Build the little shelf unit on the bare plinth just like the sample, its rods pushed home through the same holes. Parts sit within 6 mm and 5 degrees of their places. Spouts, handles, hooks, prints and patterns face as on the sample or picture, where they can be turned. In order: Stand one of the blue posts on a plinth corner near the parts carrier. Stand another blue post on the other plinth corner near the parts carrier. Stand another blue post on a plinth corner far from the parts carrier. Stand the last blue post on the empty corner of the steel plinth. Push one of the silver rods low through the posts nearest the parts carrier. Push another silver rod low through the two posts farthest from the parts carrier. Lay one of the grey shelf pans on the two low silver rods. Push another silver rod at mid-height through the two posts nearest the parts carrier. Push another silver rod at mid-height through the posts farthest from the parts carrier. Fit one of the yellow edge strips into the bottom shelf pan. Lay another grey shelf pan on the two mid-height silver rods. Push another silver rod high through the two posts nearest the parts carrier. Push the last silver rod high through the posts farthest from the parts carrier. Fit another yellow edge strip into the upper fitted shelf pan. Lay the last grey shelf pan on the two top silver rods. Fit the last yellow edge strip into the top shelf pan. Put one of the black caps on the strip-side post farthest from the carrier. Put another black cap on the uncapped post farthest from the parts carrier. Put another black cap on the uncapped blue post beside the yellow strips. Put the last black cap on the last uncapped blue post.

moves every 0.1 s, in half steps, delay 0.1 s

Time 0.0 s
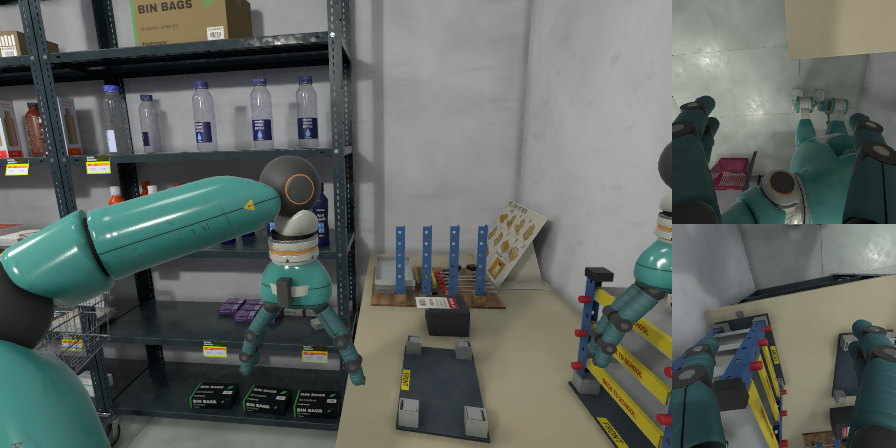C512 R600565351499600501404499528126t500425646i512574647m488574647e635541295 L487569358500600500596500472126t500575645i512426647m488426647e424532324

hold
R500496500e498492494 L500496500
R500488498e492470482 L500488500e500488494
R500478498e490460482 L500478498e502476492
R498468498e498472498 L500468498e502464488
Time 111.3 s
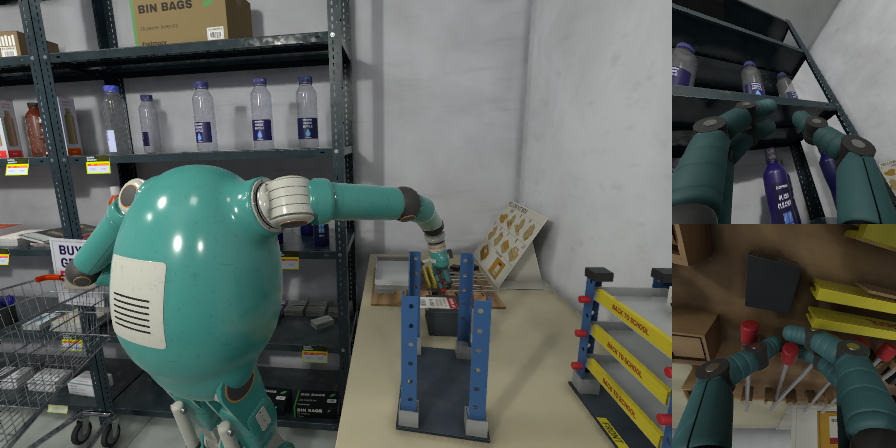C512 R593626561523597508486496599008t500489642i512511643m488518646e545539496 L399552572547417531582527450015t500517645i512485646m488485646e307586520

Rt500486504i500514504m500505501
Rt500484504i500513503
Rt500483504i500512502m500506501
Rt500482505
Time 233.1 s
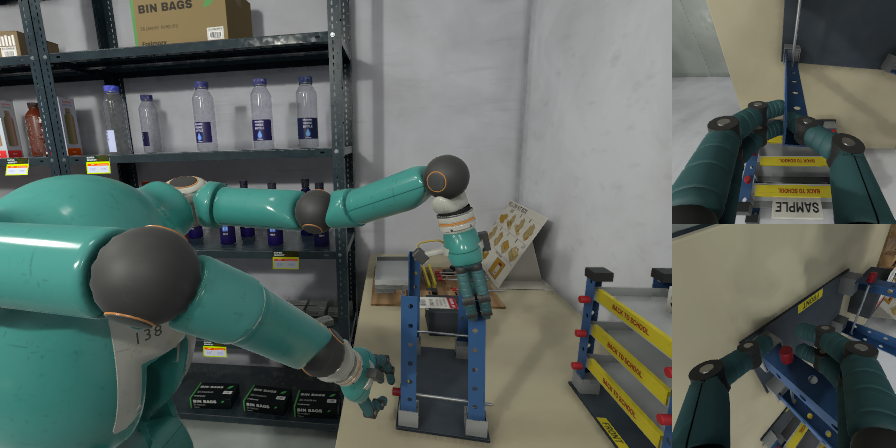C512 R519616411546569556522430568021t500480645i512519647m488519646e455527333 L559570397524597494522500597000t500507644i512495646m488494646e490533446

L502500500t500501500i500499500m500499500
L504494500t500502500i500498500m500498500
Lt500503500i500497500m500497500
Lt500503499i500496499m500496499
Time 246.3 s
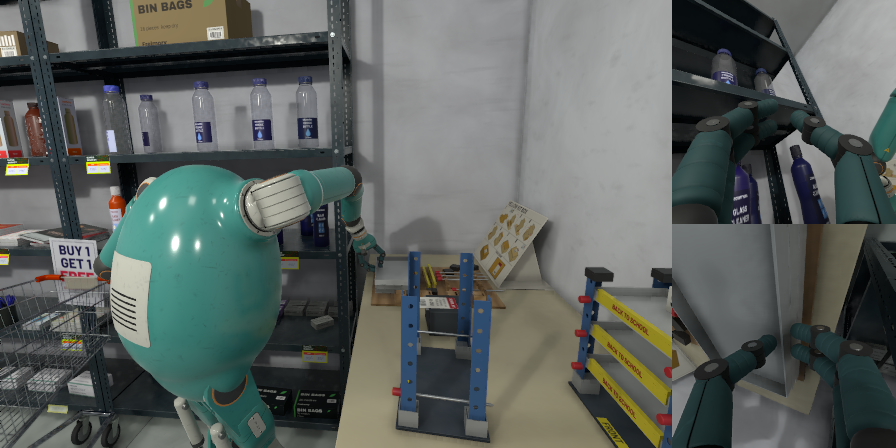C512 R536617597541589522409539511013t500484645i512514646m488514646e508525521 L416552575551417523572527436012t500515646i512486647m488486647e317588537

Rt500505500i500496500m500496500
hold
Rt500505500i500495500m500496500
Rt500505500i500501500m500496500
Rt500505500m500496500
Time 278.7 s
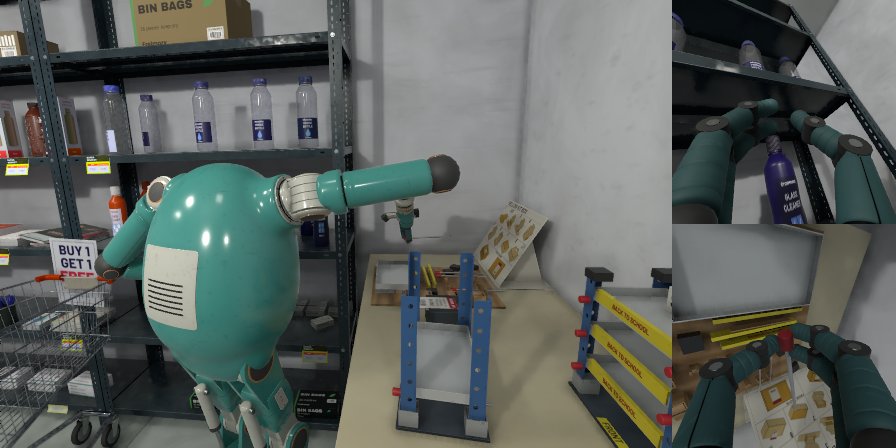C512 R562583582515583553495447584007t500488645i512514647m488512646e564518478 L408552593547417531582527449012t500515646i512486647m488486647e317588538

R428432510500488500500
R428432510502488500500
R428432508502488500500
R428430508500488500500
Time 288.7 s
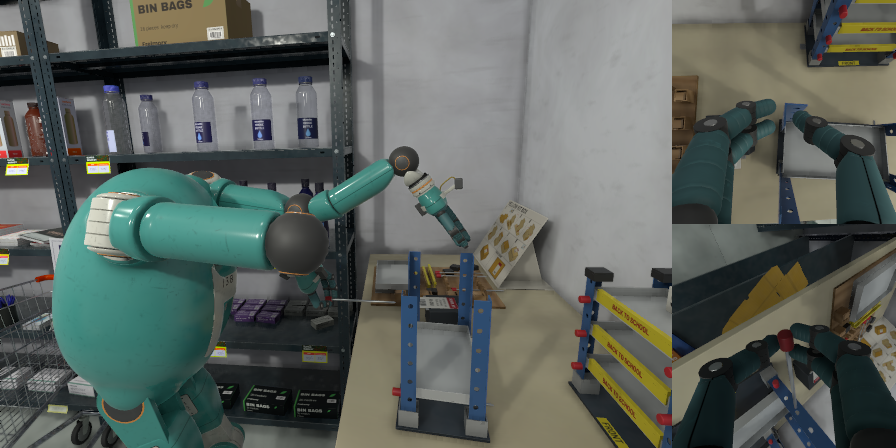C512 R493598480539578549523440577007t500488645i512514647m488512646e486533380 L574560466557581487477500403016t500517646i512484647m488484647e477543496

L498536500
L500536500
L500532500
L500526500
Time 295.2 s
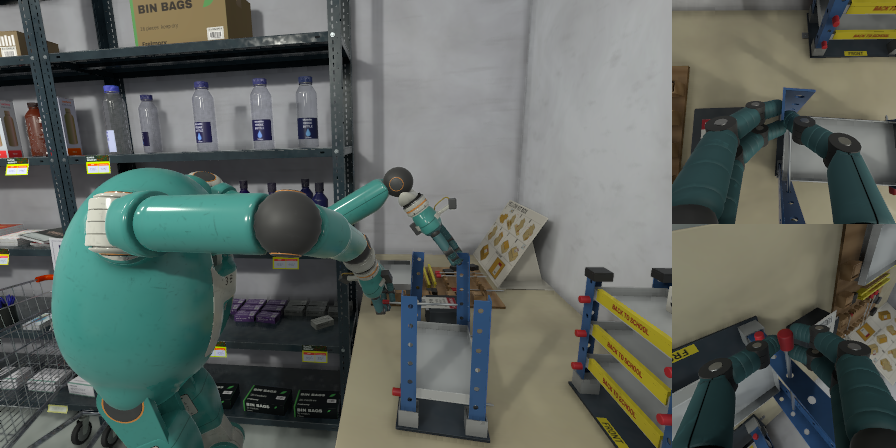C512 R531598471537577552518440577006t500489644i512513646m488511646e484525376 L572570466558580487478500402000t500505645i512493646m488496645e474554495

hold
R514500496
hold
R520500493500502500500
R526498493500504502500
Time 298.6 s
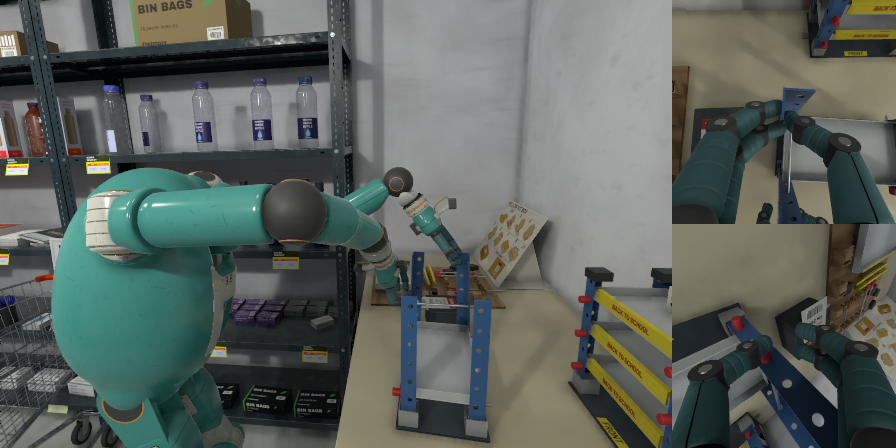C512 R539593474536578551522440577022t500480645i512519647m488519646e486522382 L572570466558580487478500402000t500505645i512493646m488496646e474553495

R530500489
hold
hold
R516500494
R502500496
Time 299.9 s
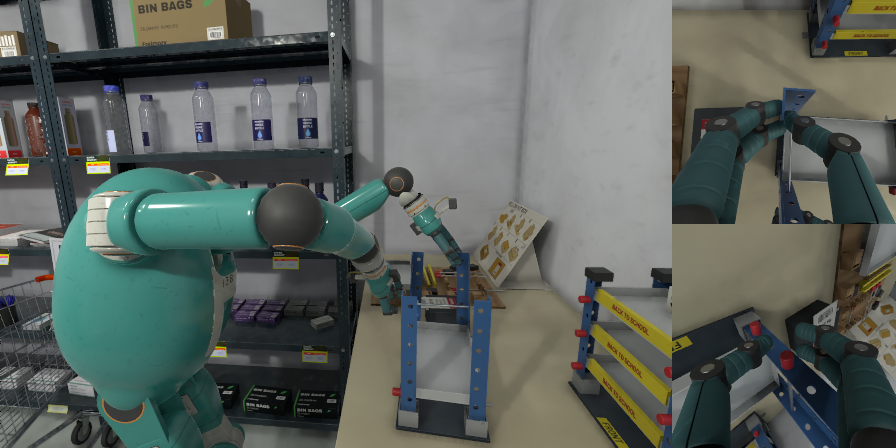C512 R535597470538577551521439577022t500480646i512519647m488519646e484523377 L572570466558580487478500402000t500505645i512493646m488496645e474554495

R500500500 L500510502t500482490i500519490m500510495
L502504500t500494497i500507497m500504498
L504498500t500501500i500499500m500499500
L504494500t500502500i500498500m500498500
Lt500503500i500497500m500496500
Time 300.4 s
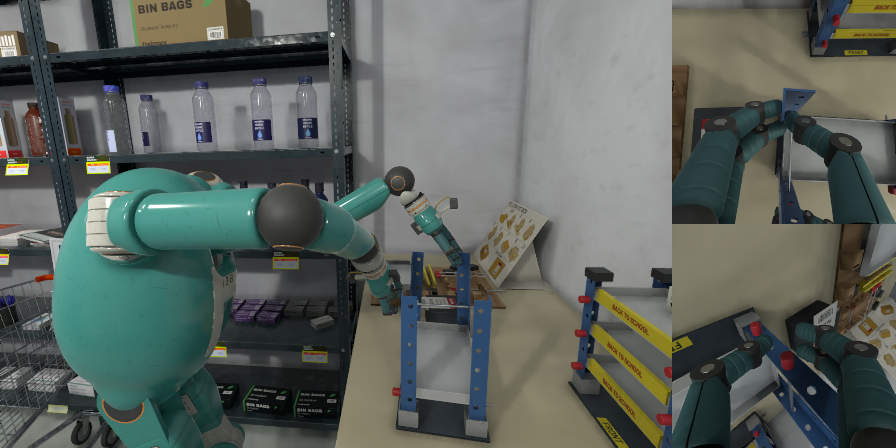C512 R535597470538577551521439577022t500480646i512519647m488519646e484523377 L572569466557581487478500403000t500507645i512491646m488495645e475552495

L502496500t500504499i500496499m500495500
Lt500507500i500494500m500493501
Li500497500m500494501
Li500498501m500495501
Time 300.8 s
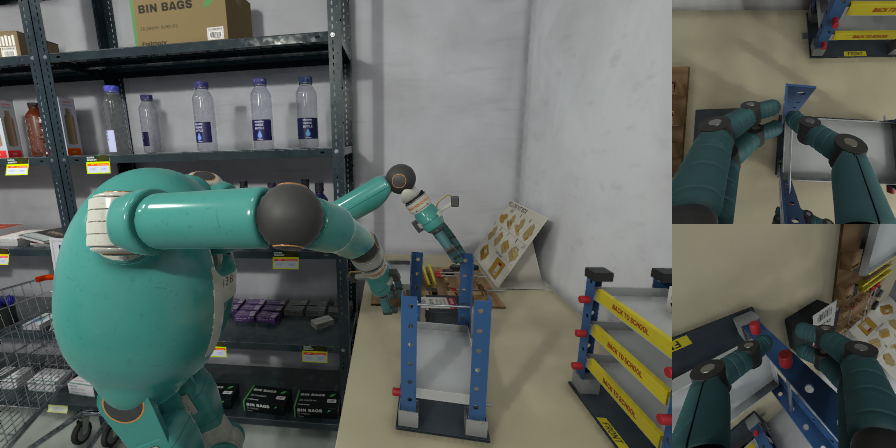C512 R535597470538577551521439577022t500480646i512519647m488519646e484523377 L573568466557581487478500403007t500513645i512487646m488490646e475551495

hold
L500504500
L500506500
hold
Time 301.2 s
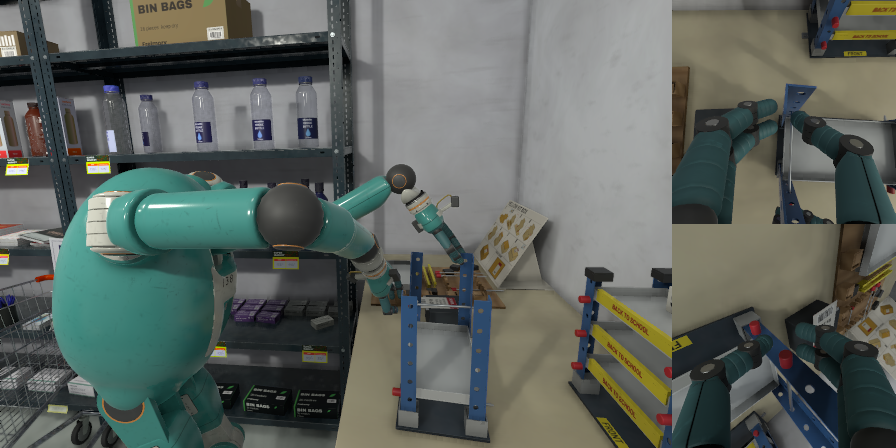C512 R535597470538577551521439577022t500480646i512519647m488519646e484523377 L573569466557581487478500403012t500515645i512486647m488486646e475551495

hold
hold
R482496504 L482500504500500506500
R466490509 L462500509502500514500
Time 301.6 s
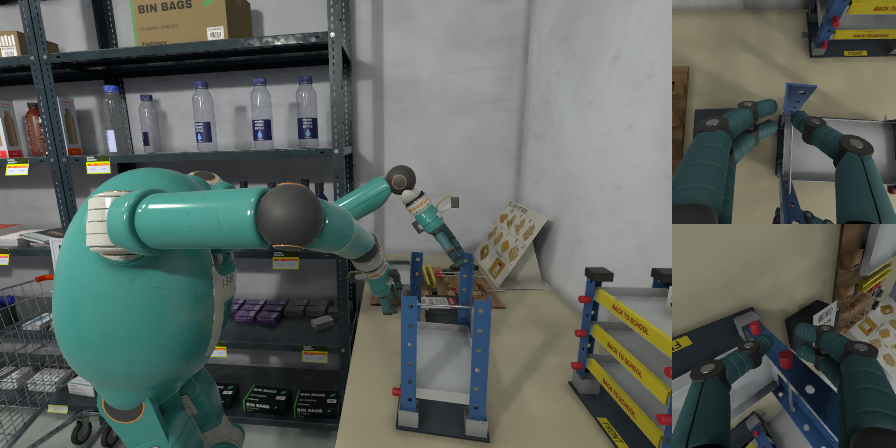C512 R533597471538577551521439577022t500480646i512519647m488519646e484523377 L571569467556582487478500403012t500515645i512486647m488486646e474552495

R460488509 L448500511507500528500
R464492509 L442498511511500542500
R478496505 L448496509511500546500
L458498509511500546500
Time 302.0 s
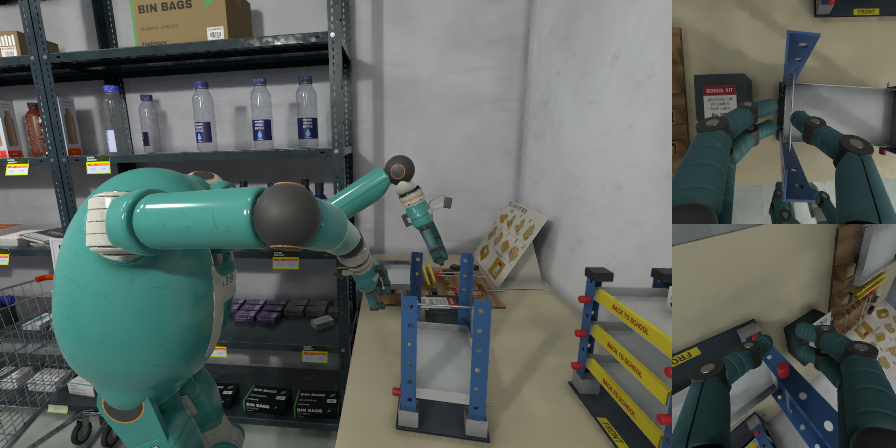C512 R526595472538577551521439577022t500480646i512519647m488519646e483522375 L559569469532594492478500403012t500515645i512486647m488486646e476544495

L460500509511500542500
L456498509507500530500
L458500509504500518500
L470502511502500508500
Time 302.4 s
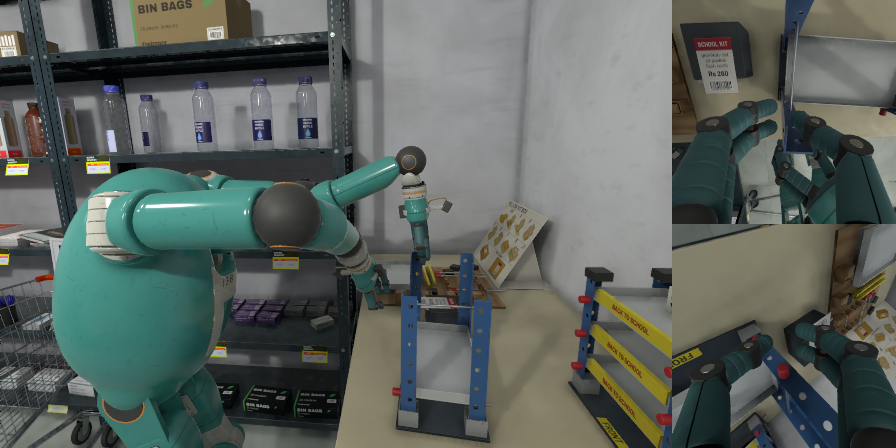C512 R526595472538577551521439577022t500480646i512519647m488519646e483522375 L550569471510599497477500403012t500515645i512486647m488486646e478535495

L482500512
L488502514
L492500512
L498492504
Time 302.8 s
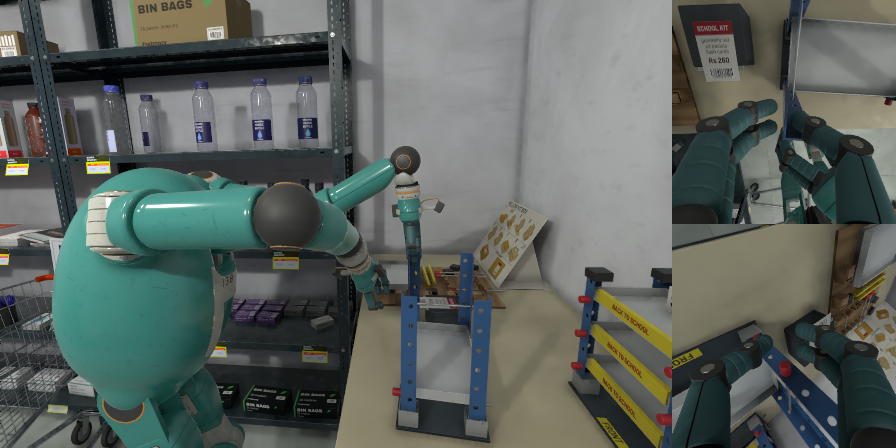C512 R526595472538577551521439577022t500480646i512519647m488519646e483522375 L547569473509600498478500403012t500515645i512486647m488486646e477541495

L502480496
L506460494500500498500
L512450500496502490500
L528462507489508472500
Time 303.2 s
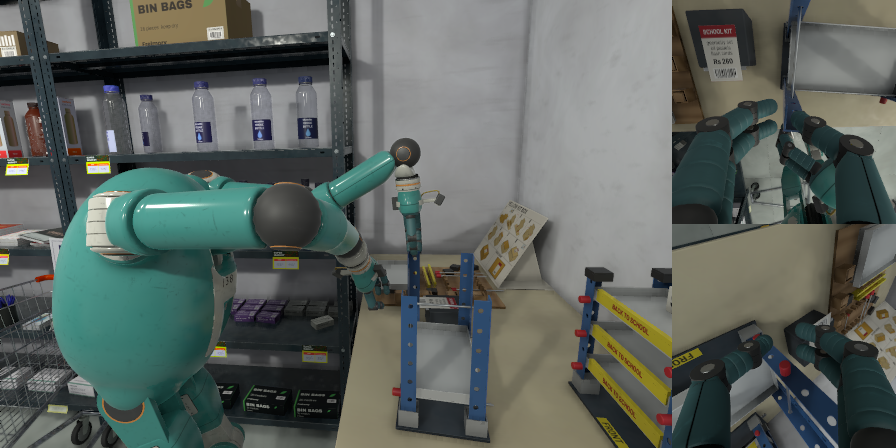C512 R526595472538577551521439577022t500480646i512519647m488519646e483522375 L548562473510599497477500403012t500515645i512486647m488486646e478536495

L540482513483514456500
L542490517481516446500
L538488519482516440500
L529482521482516436500
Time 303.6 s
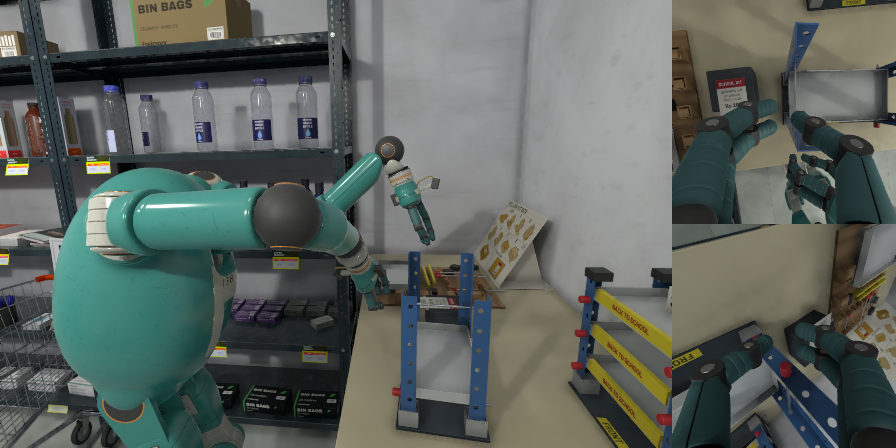C512 R526595472538577551521439577022t500480646i512519647m488519646e483522375 L558557476546587482466498406012t500515645i512486647m488486646e475554498

L517476526484516436500
L503472528484514436500
L489472532486512436500
L473470541486508436500e439600530
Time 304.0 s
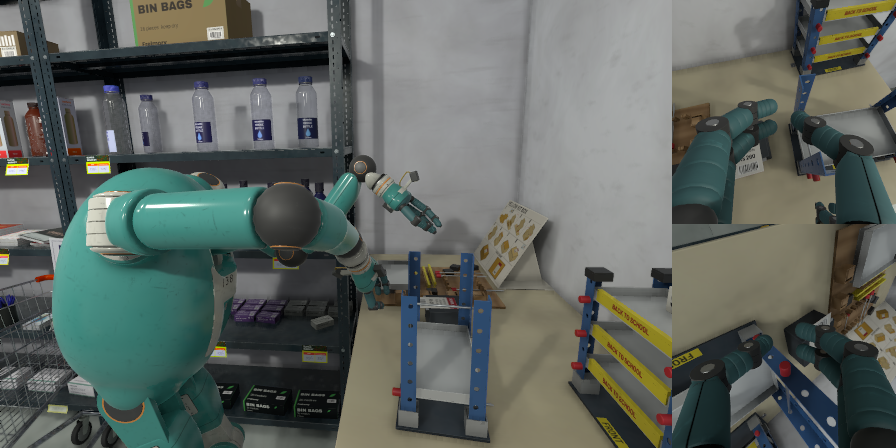C512 R526595472538577551521439577022t500480646i512519647m488519646e483522375 L559551482578553468457508410012t500515645i512486647m488486646e465576501

L459468543486508436500e433600548
L441472547488508434500e417600548
L423476552488506434500e401594539
L405482558488502436500e385590539
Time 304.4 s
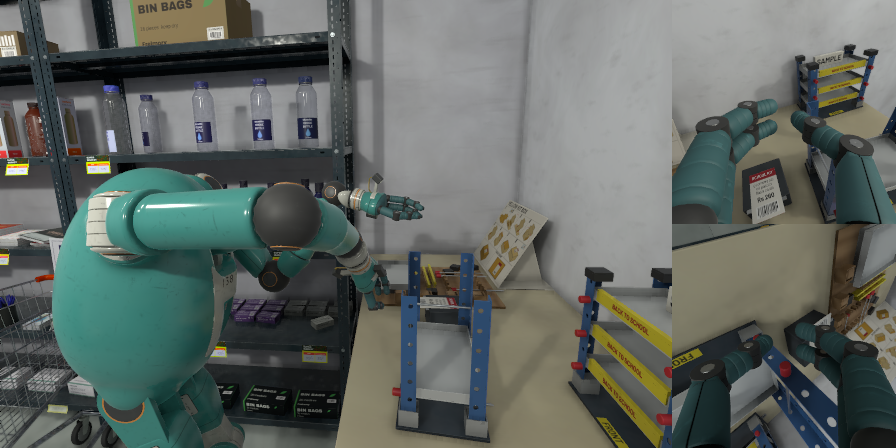C512 R526595472538577551521439577022t500480646i512519647m488519646e483522375 L547543492592509461460521411012t500515645i512486647m488486646e448596510

L392488565488500436500
L388496565490498440500
L386502563491498446500
L405508552491498460500
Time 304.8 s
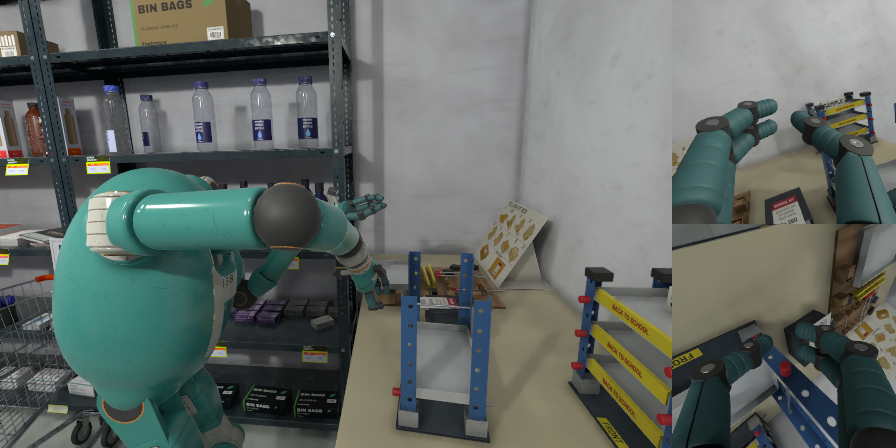C512 R526595472538577551521439577022t500480646i512519647m488519646e483522375 L523540505587466463473531409012t500515645i512486647m488486646e419612524

L431510538493498472500
R500500500 L447510527495498476500
L449510527495500478500
L449512529495498480500
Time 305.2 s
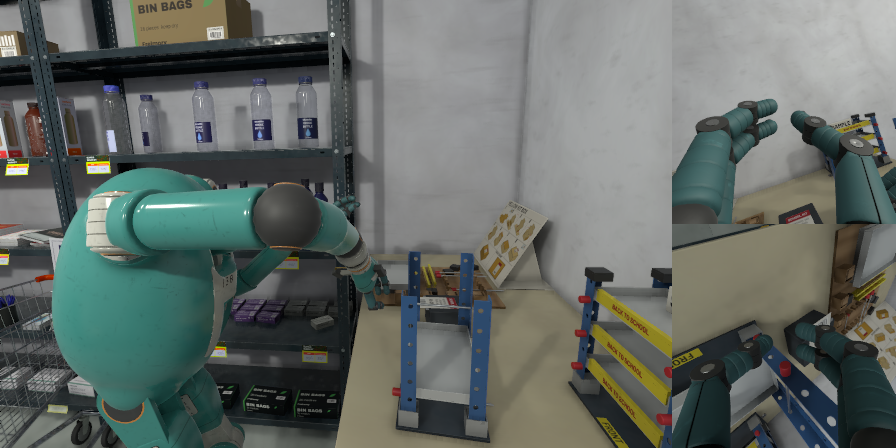C512 R526595472538577551521439577022t500480646i512519647m488519646e483522375 L508542512579449465480532407012t500515645i512486647m488486646e401612547

L449514531496496482500e464430665
L449514529496496482500e467436615
L447510525496498482500e466452571
L439512528495498480500e459456555
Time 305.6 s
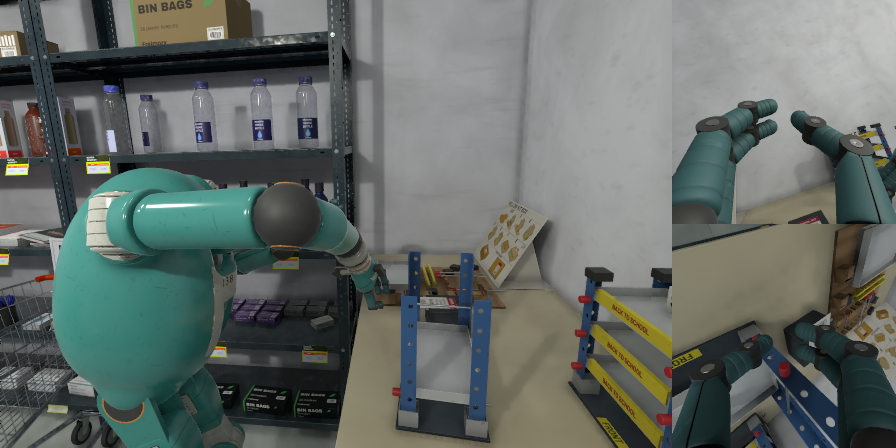C512 R526594473538577551521439577022t500480646i512519647m488519646e483522375 L498544517573439469486531406012t500515645i512486647m488486646e395601571

L415524540495496472500e443452551
L395530549493494466500e435452542
L395532547493494468500
L413526538493496472500
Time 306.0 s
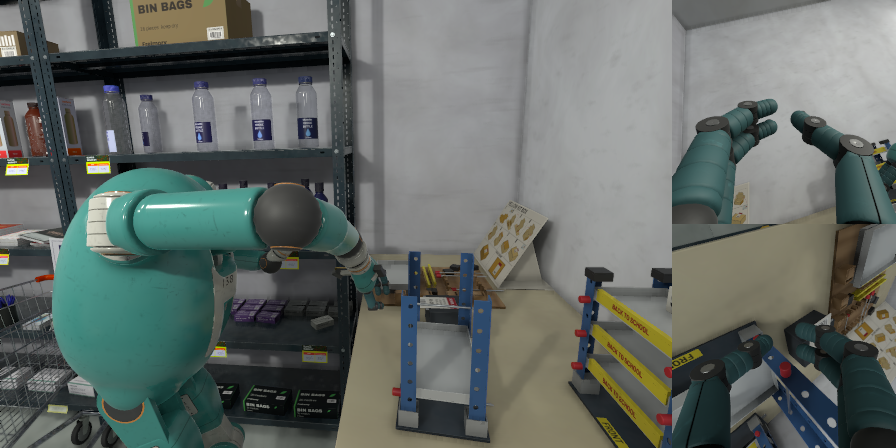C512 R526595473538577551521439577022t500480646i512519647m488519646e483522375 L476550527559423474496529405012t500515645i512486647m488486646e379589582

L439520528495496480500
L464514517496498488500
L484506508498498494500
hold
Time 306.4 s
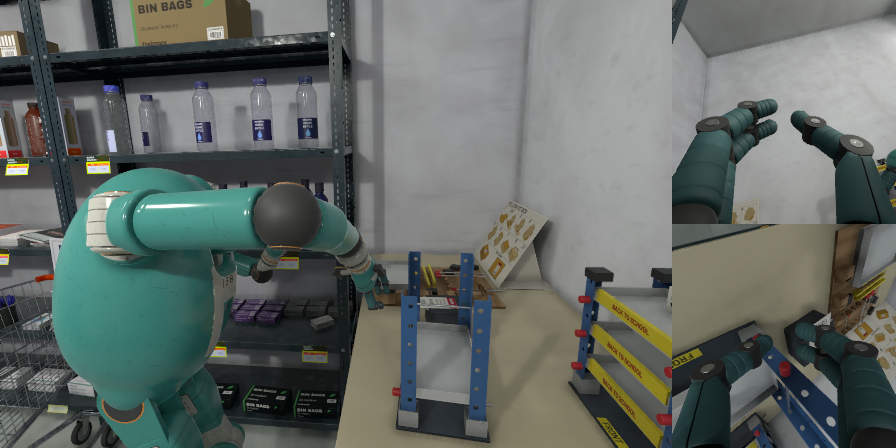C512 R526595472538577551521439577022t500480646i512519647m488519646e483522375 L466553531551418477500527404012t500515645i512486647m488486646e374586583

hold
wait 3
L500498500
hold
hold
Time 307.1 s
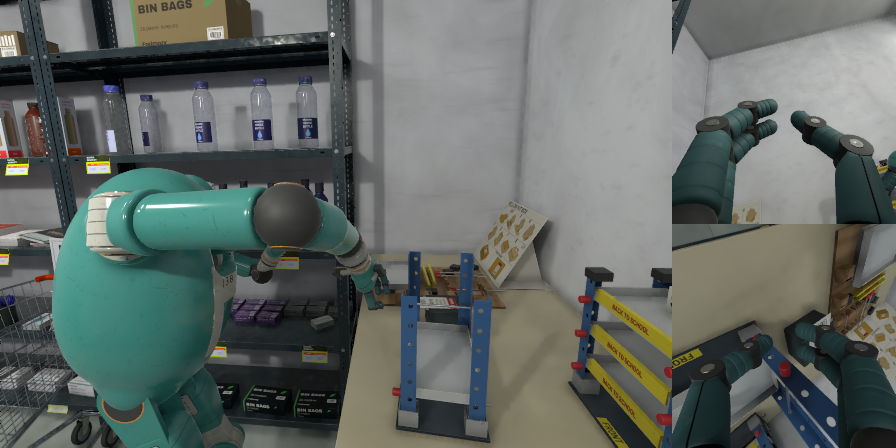C512 R526595472538577551521439577022t500480646i512519647m488519646e483522375 L466553531551417477501527404012t500515645i512486647m488486646e374587583

R498490490498502500500t500501500i500498500m500499501
R495476480498506502500m500498501
R493458466500510502500m500498500
R493448454500512502500 L500500500
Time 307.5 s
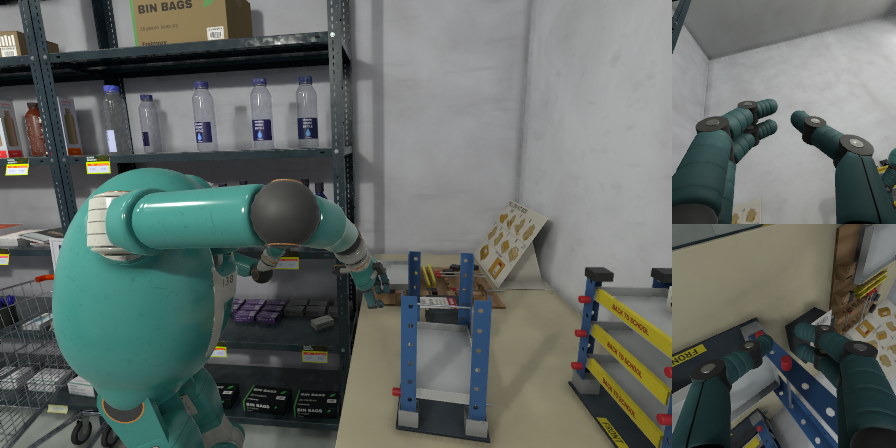C512 R526592470538578550522440577020t500481646i512518647m488519647e482520374 L466553531551417477501527404012t500515645i512486647m488486646e374587583

R491440446498514502500
R491434442498514502500e463448457
R488432440498516502500e457448457
R489432442498516502500e457456459
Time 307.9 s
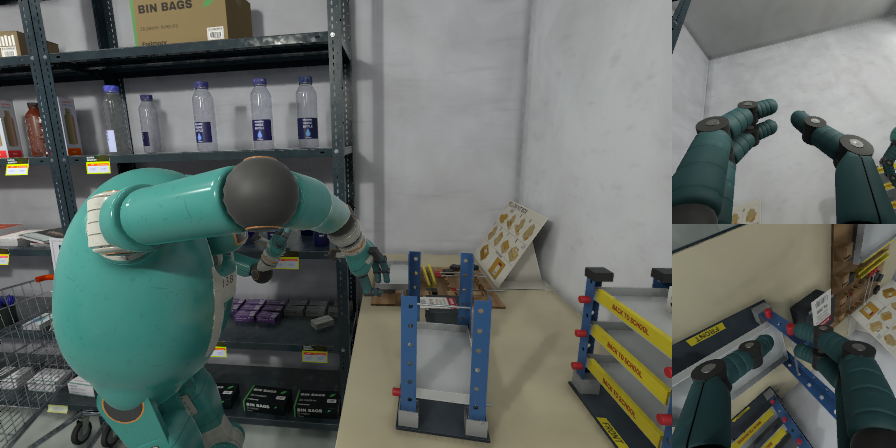C512 R524578457543579544532441574019t500481646i512517647m488517646e474509362 L466553531551417477500527404012t500515645i512486647m488486646e374587583

R491436446498514502500e457462463
R491450452498512502500
R495454464500510500500
R497474474500506502500
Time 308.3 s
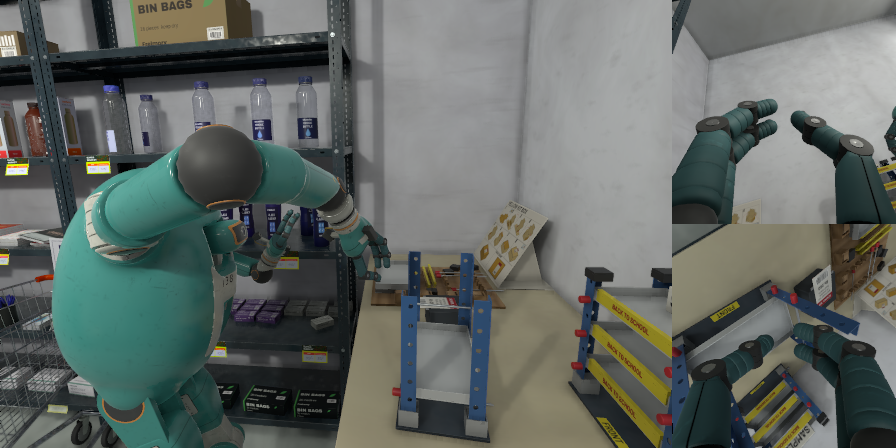C512 R522564446547580539540442571019t500481646i512517647m488517646e465502355 L466553531551417477500527404012t500515645i512486647m488486646e374587582

R500488488
hold
hold
hold
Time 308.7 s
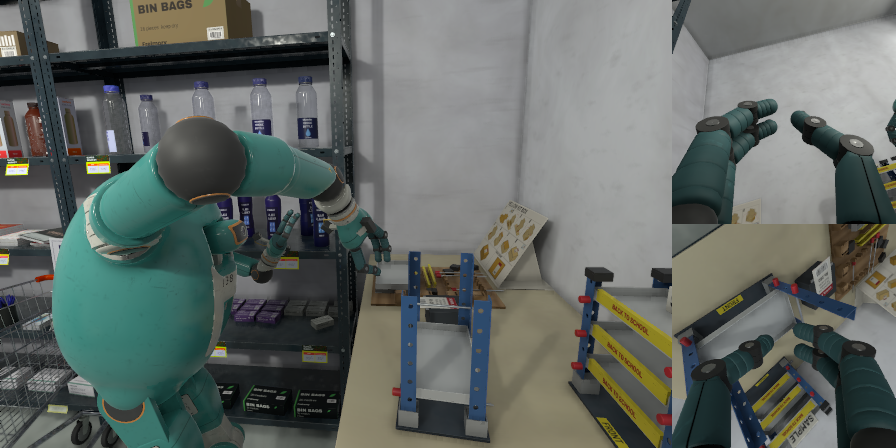C512 R522562443547580538541442570019t500481646i512517647m488517646e464502354 L466553531551417477500527404012t500515645i512486647m488486646e374587582

hold
R500500500 B501500505
B503500514
B505500523
B506500533
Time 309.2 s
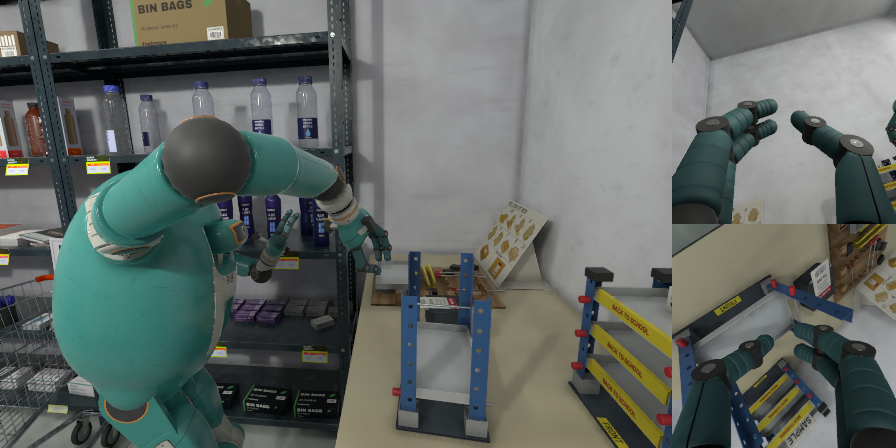C512 R523562447546580539539442572019t500481646i512517647m488517646e469502356 L465553533552417478503527404012t500515645i512486647m488486646e371587582

B508500541
B510500549
B511500557
B512500564
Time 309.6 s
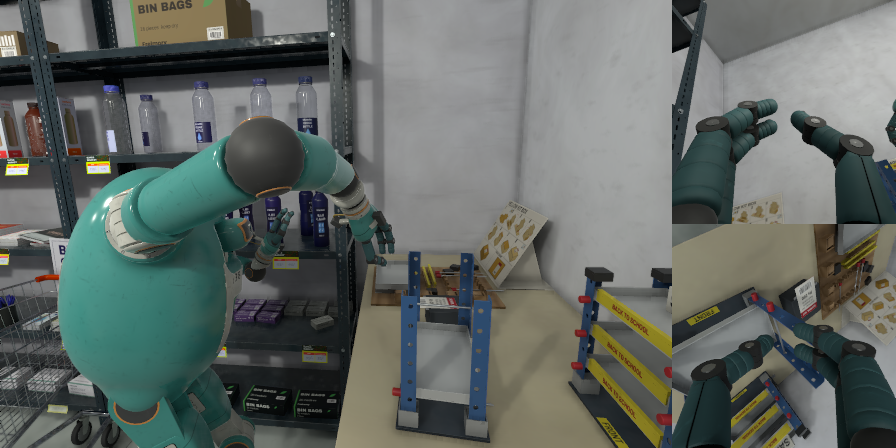C512 R528562464540580545530442576019t500481646i512517647m488517646e488502368 L459553541554417485516527405012t500515645i512486647m488486646e358586577

B514500569
B515500574
L502500502 B515500577
B515500579
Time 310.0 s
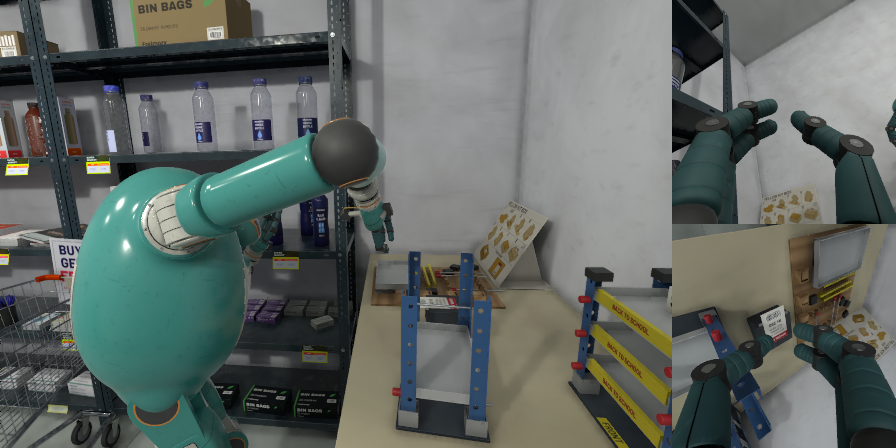C512 R532562492529580552513442581019t500481646i512517647m488517646e514502391 L448553553556417497536527411012t500515645i512486647m488486646e340586566

B515500580
B516500581
B516500580
B515500577
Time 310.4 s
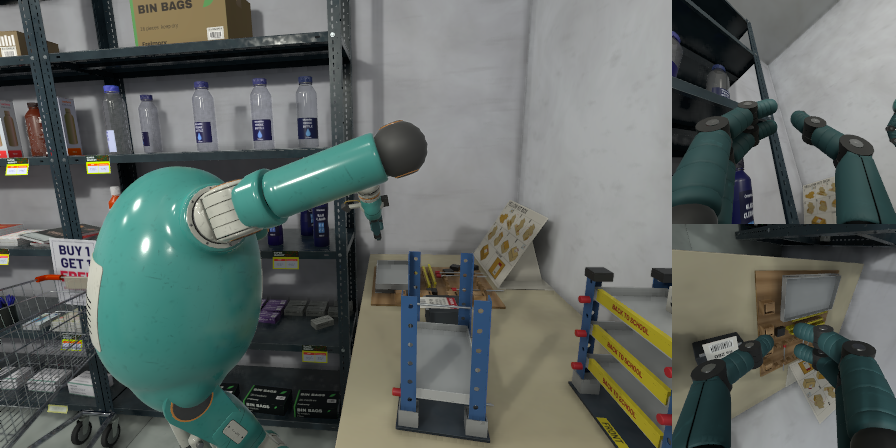C512 R528562525516580558493442581019t500481646i512517647m488517646e535502422 L431553564555417511556527422012t500515645i512486647m488486646e325586550

B514500574
B514500570
B512500563
B511500557
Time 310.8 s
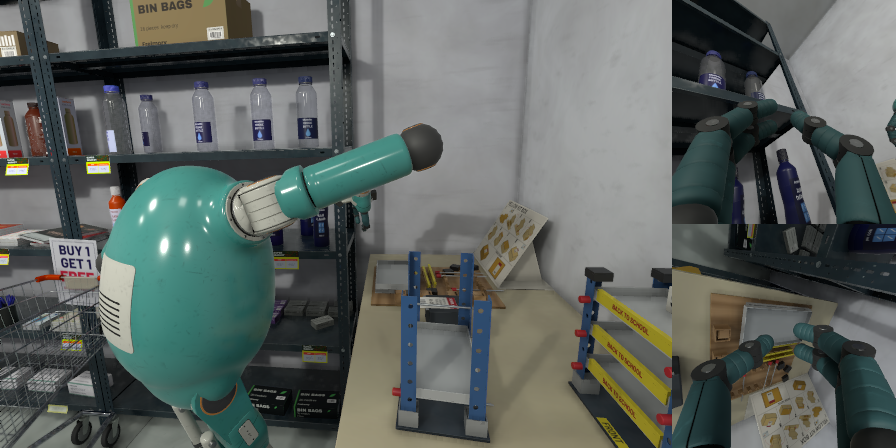C512 R518562552503580560475442578019t500481646i512517647m488517646e547502453 L415553569552417523572527436012t500515645i512486647m488486646e314586533

B510500549
B508500541
B506500532
B504500524
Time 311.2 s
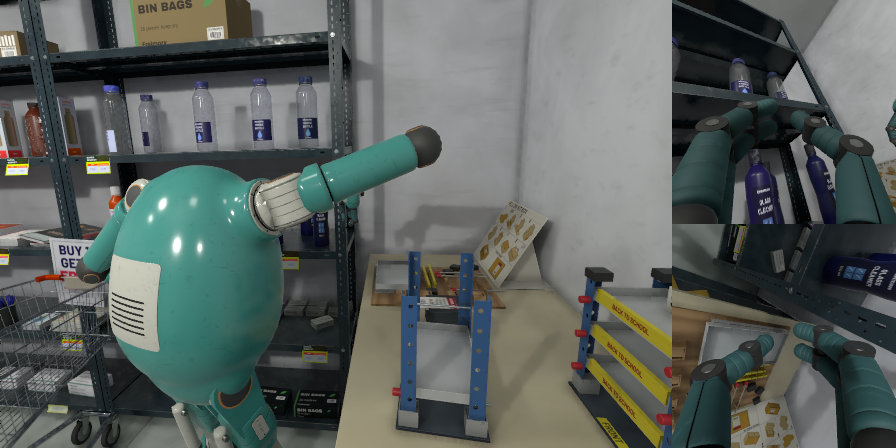C512 R508562569494580560465443574019t500481646i512517647m488517646e551502472 L404553571548417530580527447012t500515645i512486647m488486646e310586522

B503500514
hold
hold
hold
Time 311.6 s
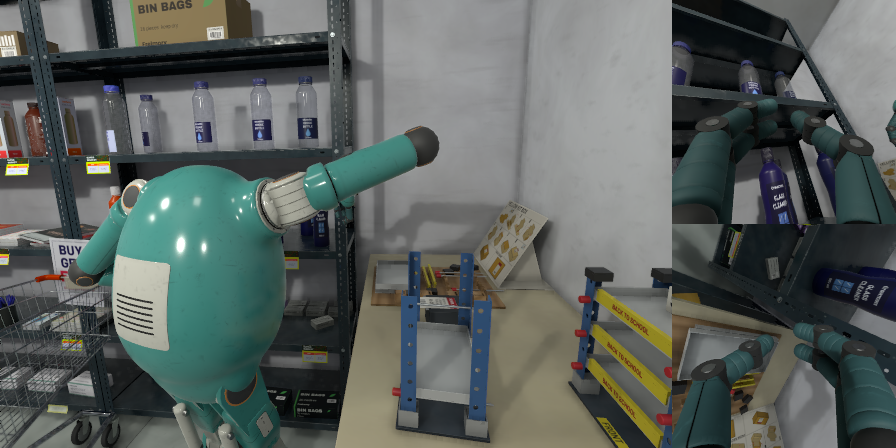C512 R505562573492580560462442572019t500481646i512517647m488517646e551502476 L402553572547417531582527450012t500515645i512486647m488486646e309586520

hold
hold
R516510502500502500500
R534520503500506500500
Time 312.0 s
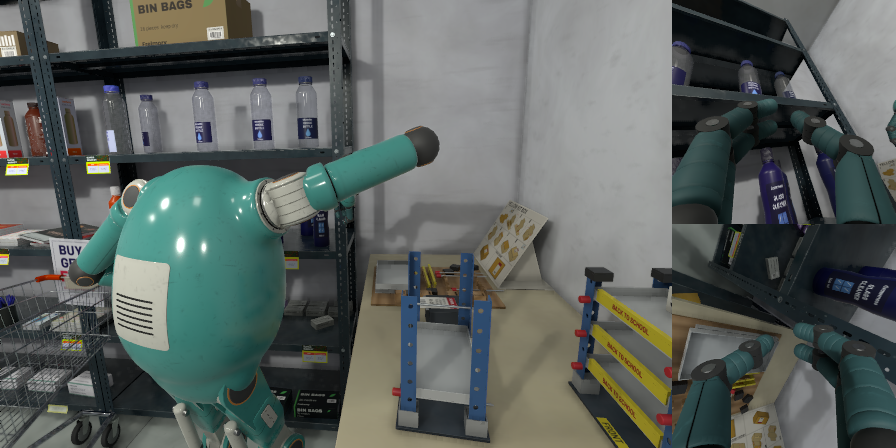C512 R506562573492580560462442572019t500481646i512517647m488517646e551502476 L402553571547417531582527450012t500515645i512486647m488486646e309587520

R556534505498510500500
R570544506498512500500
R582552508498514500500
R586554508498516500500
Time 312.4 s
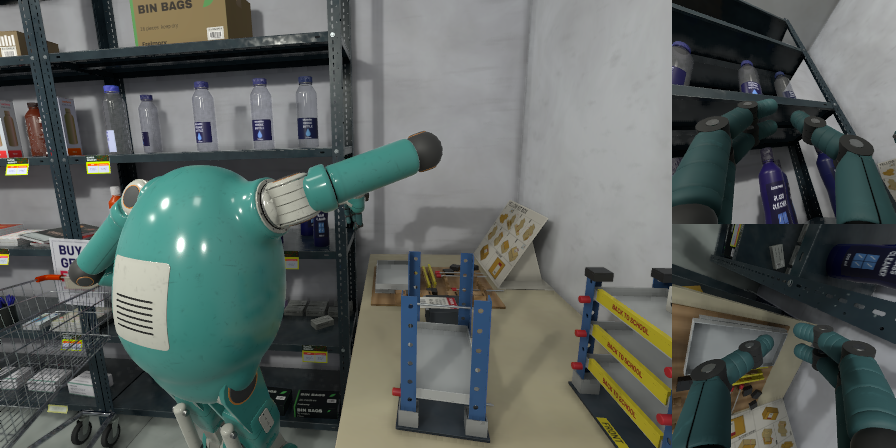C512 R519570574497581559468443576019t500481646i512517647m488517646e553507473 L402553571547417531582527450012t500515645i512486647m488486646e309587520

R588554508498518500500
R588554508498516500500e504520502
R588554510498516498500
R588554510498516498500
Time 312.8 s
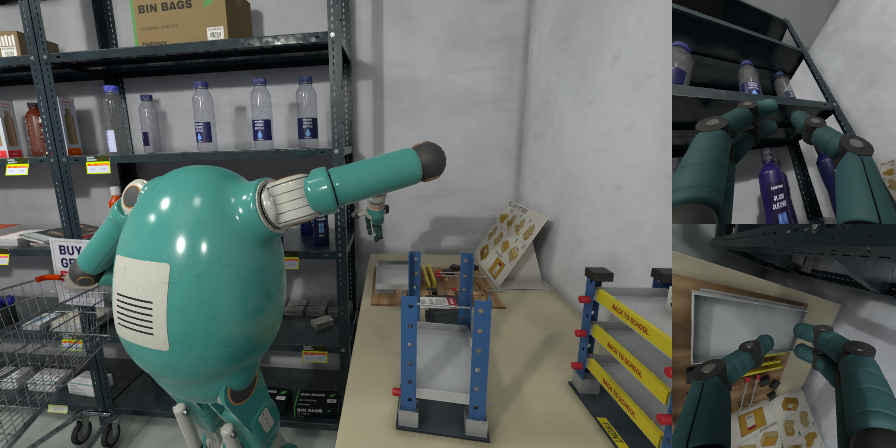C512 R538582576504582558477445580019t500481646i512517647m488517646e554512474 L402552571547417531582527450012t500515645i512486647m488486646e309586520

R588556508498516500500
R588554508500516500500
R588554508500516500500
R586554508498516500500
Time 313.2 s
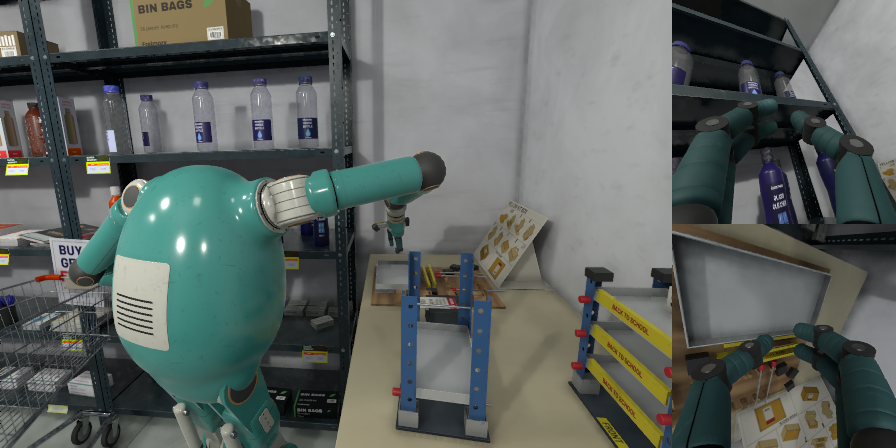C512 R557594578510582556487446583019t500481646i512517647m488517646e555519476 L402553571547417531582527450012t500515645i512486647m488486646e309586520

R588552510498516498500e497532530
R588552510498516498500e493536534
R588554508498516498500e491546534
R588552508498516500500e487552536
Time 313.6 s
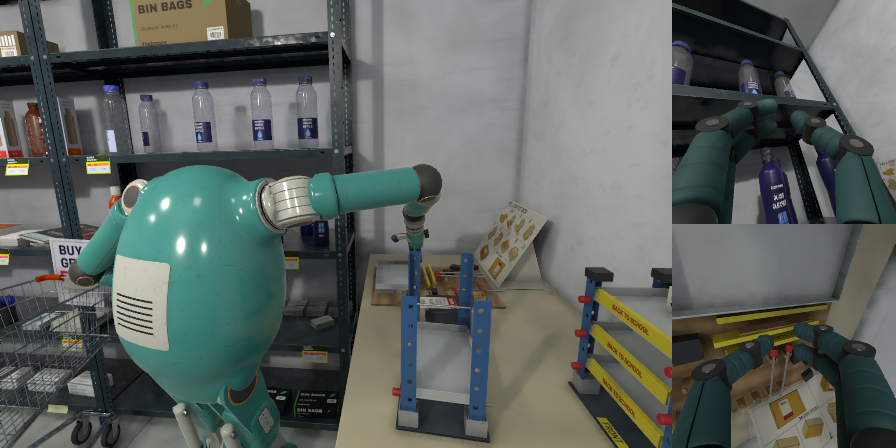C512 R576606581517583552497447585019t500481646i512517647m488517646e554528483 L402552571547417531582527450012t500515645i512486647m488486646e309586520

R584554508498516500500
R578546510500514498500
R560532506500510498500
R540524503498508498500
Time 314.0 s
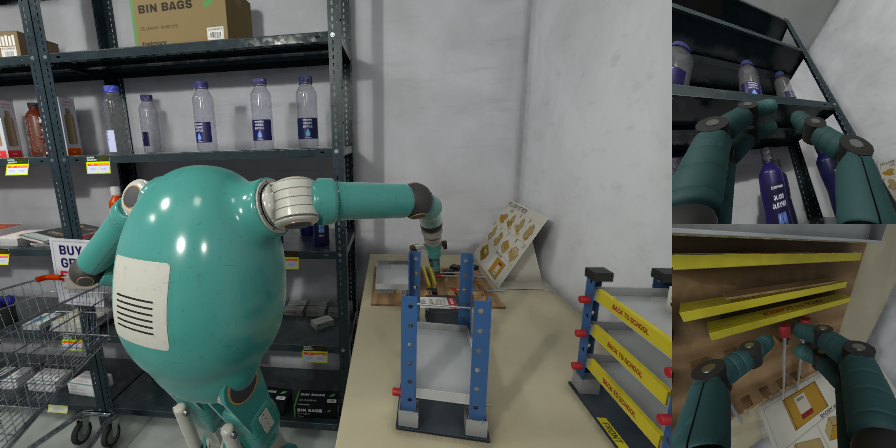C512 R594617583522584550506448585019t500481646i512517647m488517646e549541492 L402553571547417531582527450012t500515645i512486647m488486646e309587520

R522510501
hold
hold
hold
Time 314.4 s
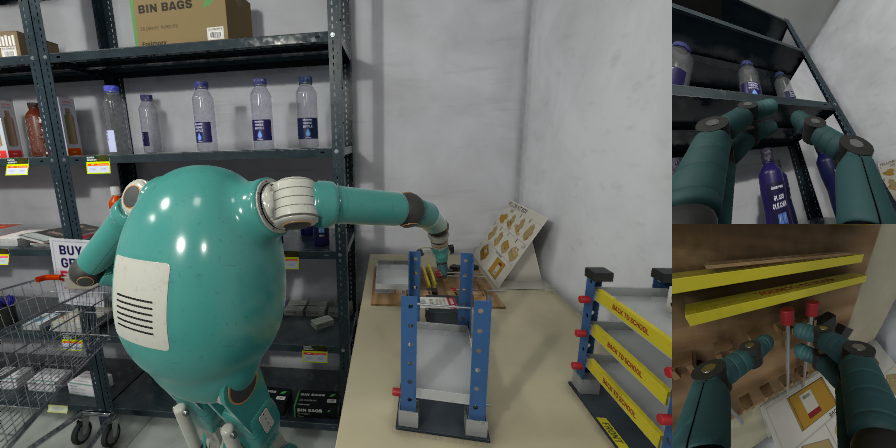C512 R597619583524584548508449586019t500481646i512517647m488517646e548543494 L402553571547417531582527450012t500515645i512486647m488486646e309587520

R500500500
R498502502
R490506508502502502500
R482510514502504502500
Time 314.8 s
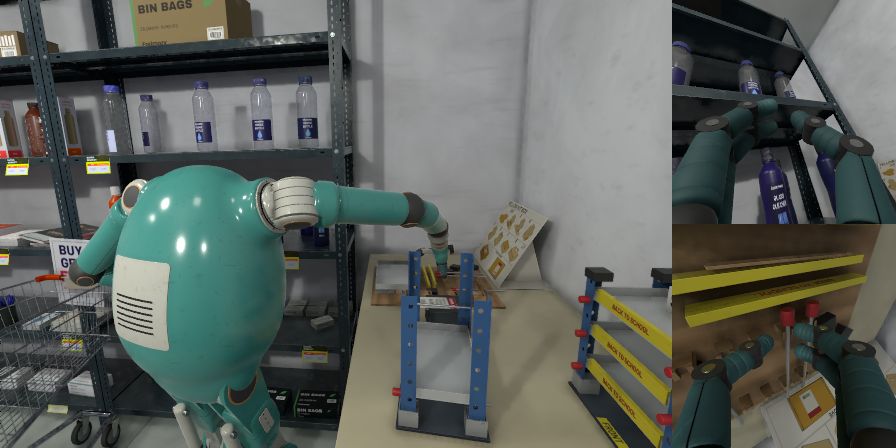C512 R597619584524584549509448585018t500482646i512517647m488517646e548543495 L402553571547417531582527450012t500515645i512486647m488486646e309586520

R486518516500504502500
R494520518
R502520514500502500500
R504516510
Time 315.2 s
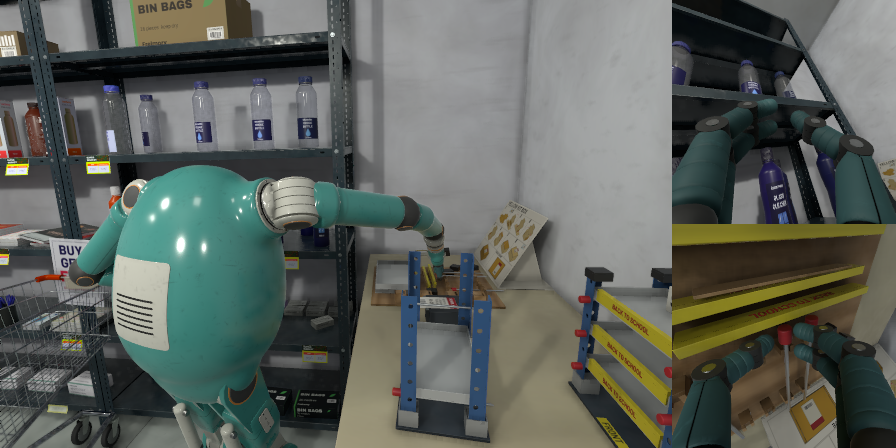C512 R595624587524584548511448585018t500482646i512517647m488517646e544547499 L402553572547417531582527450012t500515645i512486647m488486646e309587520

R502510506
hold
hold
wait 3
R502500498
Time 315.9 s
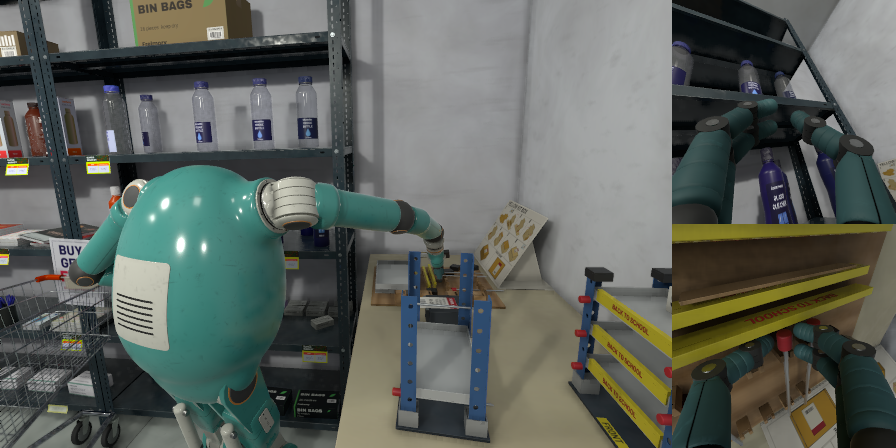C512 R595625588524584548511448585018t500482646i512517647m488517646e542549501 L402553571547417531582527450012t500515645i512486647m488486646e309587520

hold
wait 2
Rt500506500i500494500m500495500
hold
Rt500506500i500494500
